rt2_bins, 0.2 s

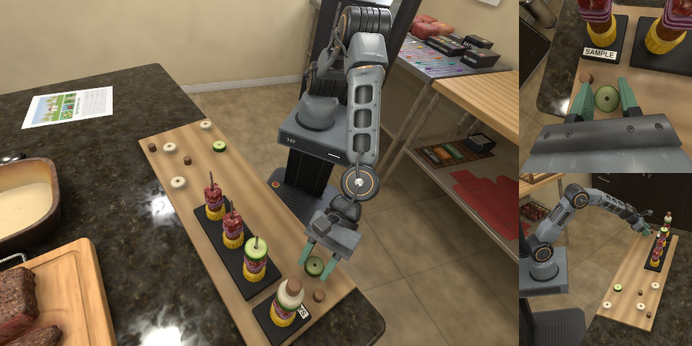R 663 180 56, 70 -12 -70, -16 -99 0, 39. Base. Camera 908 151 552, -62 -27 -74, -45 89 5

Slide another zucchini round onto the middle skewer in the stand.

0 126 113 155 128 128 128 158 128 128 128
